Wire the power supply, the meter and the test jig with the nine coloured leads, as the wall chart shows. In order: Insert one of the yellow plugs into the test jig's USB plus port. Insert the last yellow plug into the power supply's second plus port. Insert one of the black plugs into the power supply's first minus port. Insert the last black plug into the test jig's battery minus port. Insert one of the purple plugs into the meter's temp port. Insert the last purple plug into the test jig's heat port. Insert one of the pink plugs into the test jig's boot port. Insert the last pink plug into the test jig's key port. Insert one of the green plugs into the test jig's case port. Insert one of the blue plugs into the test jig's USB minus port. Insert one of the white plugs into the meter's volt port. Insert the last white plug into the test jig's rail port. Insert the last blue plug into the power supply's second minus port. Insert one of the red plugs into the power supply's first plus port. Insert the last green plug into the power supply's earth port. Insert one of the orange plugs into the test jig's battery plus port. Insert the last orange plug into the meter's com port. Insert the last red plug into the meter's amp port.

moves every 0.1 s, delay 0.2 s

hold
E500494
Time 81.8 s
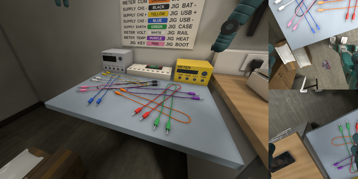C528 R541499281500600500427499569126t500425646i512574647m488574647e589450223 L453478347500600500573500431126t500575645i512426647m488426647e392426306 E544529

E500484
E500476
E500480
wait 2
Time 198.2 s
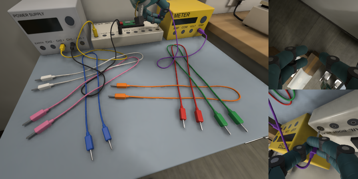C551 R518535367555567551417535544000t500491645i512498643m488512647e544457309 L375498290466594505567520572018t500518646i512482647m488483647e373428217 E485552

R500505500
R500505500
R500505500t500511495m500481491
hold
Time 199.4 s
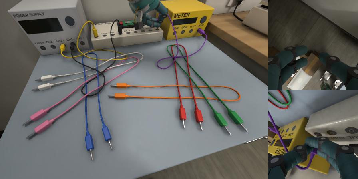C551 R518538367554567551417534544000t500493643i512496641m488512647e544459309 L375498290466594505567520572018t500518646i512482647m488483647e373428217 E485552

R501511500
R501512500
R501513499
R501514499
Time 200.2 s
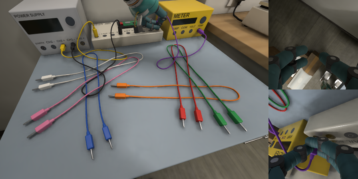C551 R518540367555565552417534545000t500493643i512495641m488512647e542462309 L375498290466594505567520572018t500518646i512482647m488483647e373429217 E485552

hold
R502513499
R502512498
hold
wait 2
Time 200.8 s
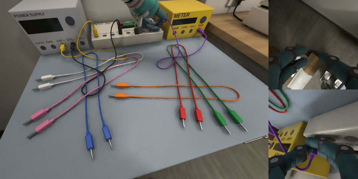C551 R518541367555566552417534545000t500493643i512495641m488512647e543462309 L375498290466594505567520572018t500518646i512482647m488483647e373429217 E485552

R501509499
R501508499
R501502499
R501497499
R501497499499500500500
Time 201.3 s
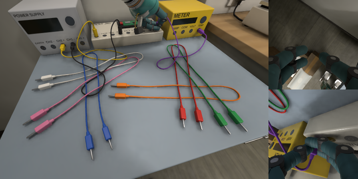C551 R518541367555566552417534545000t500493643i512495641m488512647e543462309 L375498290466594506567520572018t500518646i512482647m488483647e373428217 E485552

hold
hold
R500498499t500526483m500469483
R500500499500500500500
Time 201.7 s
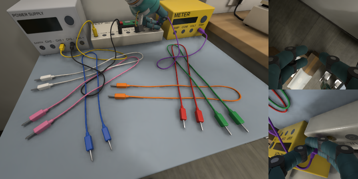C551 R519540366554567551417534544000t500494643i512495641m488513648e544460309 L375497290466594506567520572018t500518646i512482647m488483647e373428216 E485552

hold
hold
hold
Rt500523486i500490494m500472486
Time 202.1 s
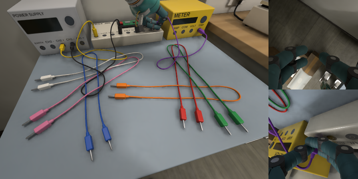C551 R519540367554567551417534544000t500494643i512495641m488513648e544460309 L375497290466594506567520572018t500518646i512482647m488483647e373428216 E485552

Rt500510495i500496498m500488496
Rt500499500i500501500m500501500
R500500499t500498500i500502500m500502500
Rt500497500i500504500m500503500
Rt500496499i500505500m500503499
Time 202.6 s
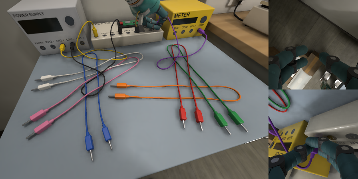C551 R519540367554567551417534544000t500493644i512496641m488514649e544460309 L375498290466594506567520572018t500518646i512482647m488483647e373428216 E485552

Rt500492500i500515503m500504498
Rt500492502i500517505m500502499
Rt500494502i500514504m500500499
Ri500508503
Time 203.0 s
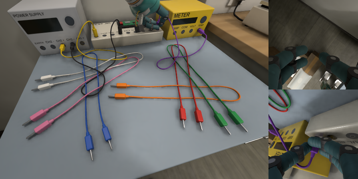C551 R519540367554567551417534544005t500488643i512502642m488518648e544460309 L375498290466594505567520572018t500518646i512482647m488483647e373428217 E485552

Ri500507503
Ri500507503m500499500
Ri500508503
Ri500509503
R499501500i500510503
R495494496500501501500i500511503
R490486491501503503500i500512503
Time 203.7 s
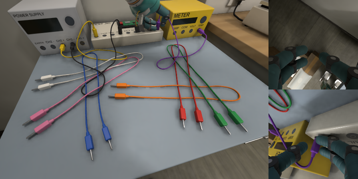C551 R519540366554567551417534544016t500482645i512512645m488518647e544460309 L375498290466594505567520572018t500518646i512482647m488483647e373428217 E485552

R486481488502512510500i500506502
R485481486503522519500i500498500
R487486485502530523500i500495499
R488492486500534523500
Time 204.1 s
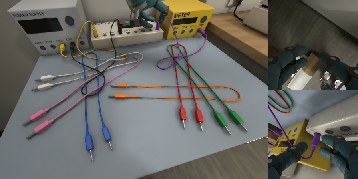C551 R515535363553570548418528550021t500482645i512523648m488518647e544457309 L375498290466594505567520572018t500518646i512482647m488483647e373428217 E485552

R489497487499537521500i500497499
R489499486498538519500
R489500485497539516500
R489500484496540513500
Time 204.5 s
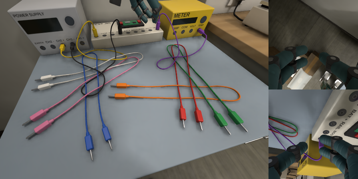C551 R509531356545586525447504584019t500482645i512518647m488518647e546456310 L375498290466594505567520572018t500518646i512482647m488483647e373428217 E485552

R487502483495541510500
R487502483495541508500
R486502482494541504500
R486502481493541501500
